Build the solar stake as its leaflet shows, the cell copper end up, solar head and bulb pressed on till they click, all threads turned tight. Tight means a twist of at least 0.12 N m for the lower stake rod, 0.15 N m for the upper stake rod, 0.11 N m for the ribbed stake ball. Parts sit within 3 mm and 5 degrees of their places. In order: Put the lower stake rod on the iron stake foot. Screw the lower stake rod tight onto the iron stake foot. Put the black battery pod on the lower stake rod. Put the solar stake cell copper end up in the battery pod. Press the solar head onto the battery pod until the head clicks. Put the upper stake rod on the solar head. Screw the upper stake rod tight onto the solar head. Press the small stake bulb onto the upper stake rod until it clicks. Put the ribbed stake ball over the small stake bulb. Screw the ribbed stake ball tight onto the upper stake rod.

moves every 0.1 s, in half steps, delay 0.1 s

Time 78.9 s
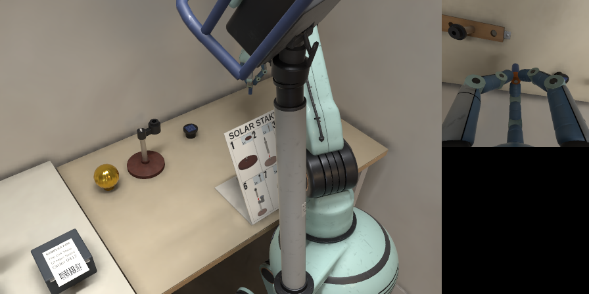C542 R527701558501600500404501472009t500488646i511506646m489506646e542603481

R397484446
R400484446
R399484444498498501500
R396482444
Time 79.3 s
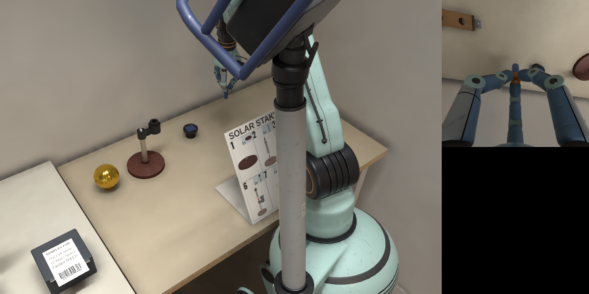C542 R505697546501600500404501472009t500488646i511507646m489506646e535600473

R397484446
R397484446
R398484447
R400484446
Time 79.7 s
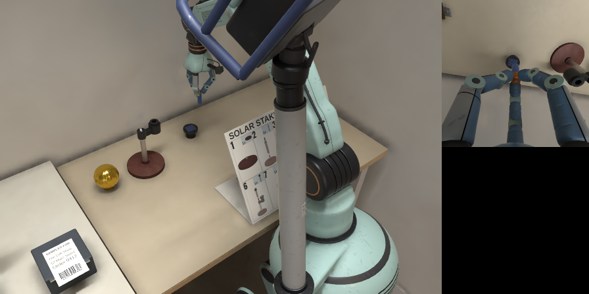C542 R482694534501600500404501471009t500488646i511507646m489506646e528599468

R400484446
R400486446
R405494449
R420506456
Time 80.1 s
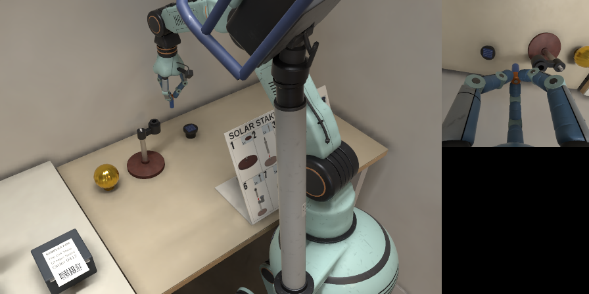C542 R457690521501600500404501471009t500488646i511507646m489506646e517604464

R451524472
R479538489
R496528498
R500510500501498502500
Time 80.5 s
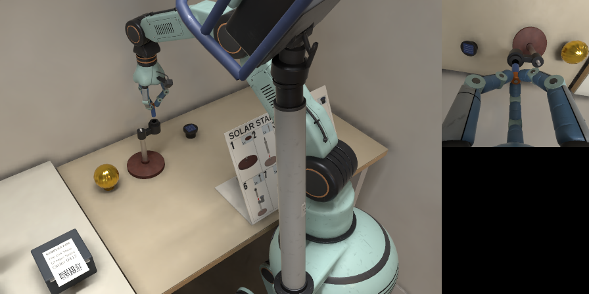C542 R448695516501600500404501471009t500488646i511507646m489506646e513607464

hold
hold
hold
R501504502
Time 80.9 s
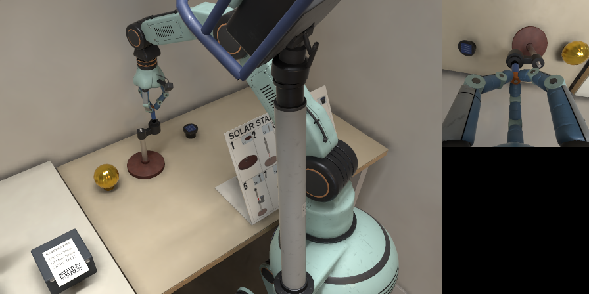C542 R448696516500600500404500470009t500488646i511507646m489506646e513607464

R501508502498500501500
R500510503
R498510501m514494493
R500510500
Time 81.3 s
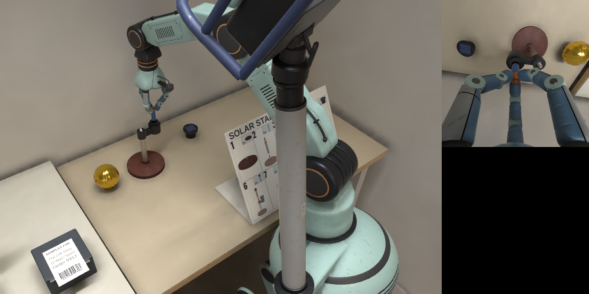C542 R448698516500600500404500470009t500488646i511507646m489506646e512607465

R502510499
R500510500
R500510500
R500512500
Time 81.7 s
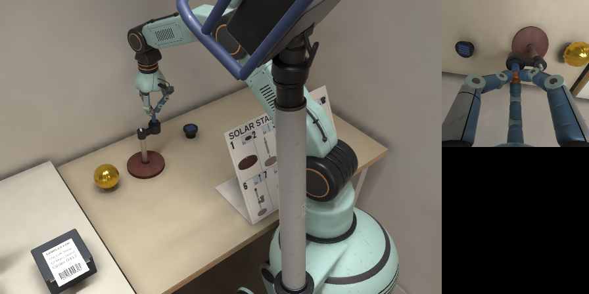C542 R448700516500600500404500470009t500488645i512507646m490506646e512608465

R501510502
R501510502
R500510500
R500510500
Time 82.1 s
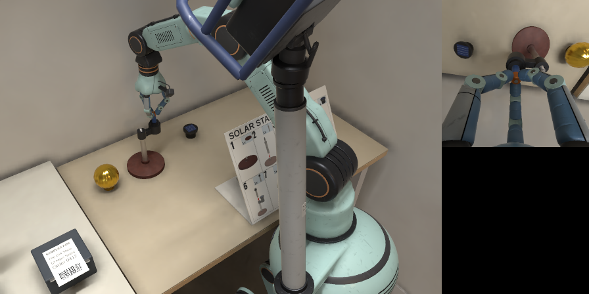C542 R448703516500600499404500470009t500488645i512507646m490506646e511608466

R500510500
R500510500
R500510500
R500510500
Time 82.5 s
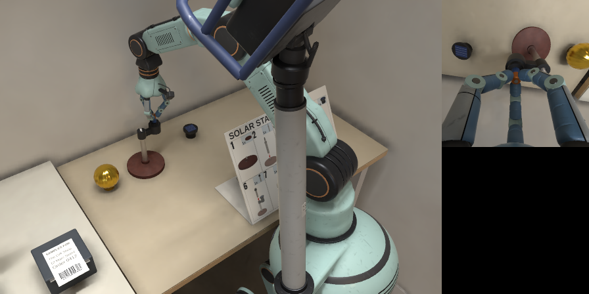C542 R448705516500600500404500470009t500488645i512507646m490506646e511609466

R500510500
R500510500
R500510500
R500510500i485494492
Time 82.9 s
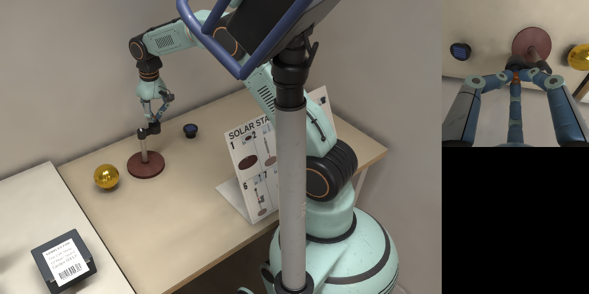C542 R448707516500600499404500470009t500488646i512507646m490506646e511610467

R500510500
R500510500
R500512500
R500500500
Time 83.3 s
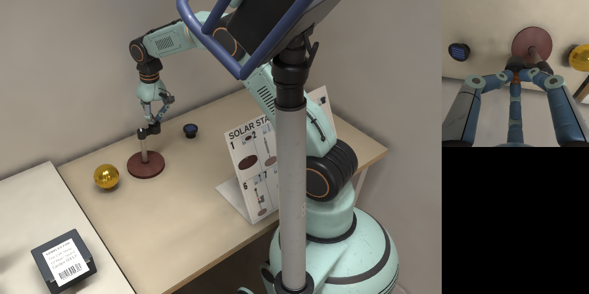C542 R448708516499600500404499470009t500488645i511507646m490506646e510610467

hold
hold
hold
hold
hold
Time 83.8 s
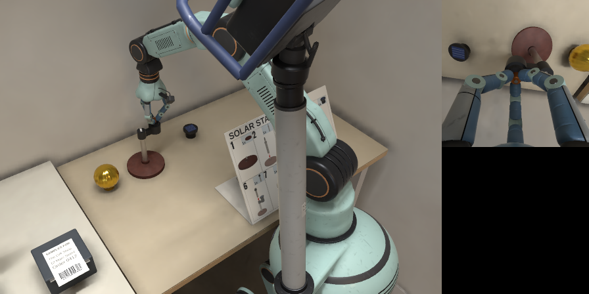C542 R448708516500600500404500470009t500488646i511507646m489506646e510610467

Rt500505498i491496496m509496496
Rt500501499i498499499m502499499
Rt500498500i501501500m499501500
Rt500496500i503502500m497502500
Rt500492500i507504500m492505500
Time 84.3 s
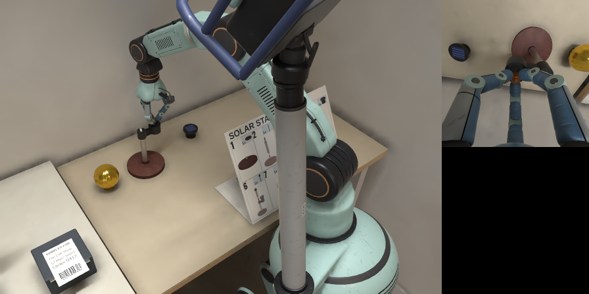C542 R448708516500600500404500470011t500487646i512507646m489506647e510610467

Rt500490500i511506500m488507500
R500500500i511507500m488507500
Ri505503500m494503500
Ri500500501m499500500
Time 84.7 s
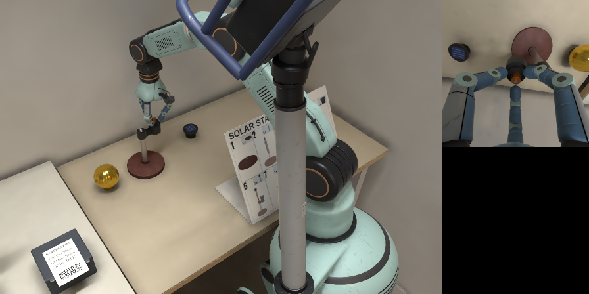C542 R448708516500600500404500470035t500476646i523513646m477513646e510610467

Rt500499501
R500490500t500488500i509505500m492505500
R500468500502500499500t500478501i518510500m483510501
R507454509t500481500m484510500
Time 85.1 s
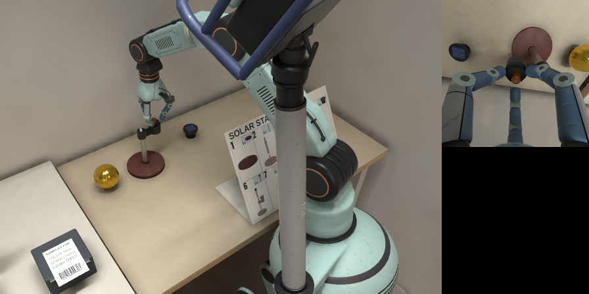C542 R448706516500600500404500470044t500469646i526515647m474515646e511609466

R527466532
R550490558
R565520574500502500500i501501500
R570540580
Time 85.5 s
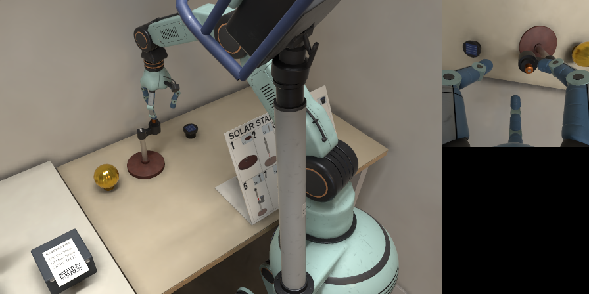C542 R454701523500600500404500470075t500454647i540523647m461523647e514608468

R572552581
R568562574
R559576566502502499500
R546588553
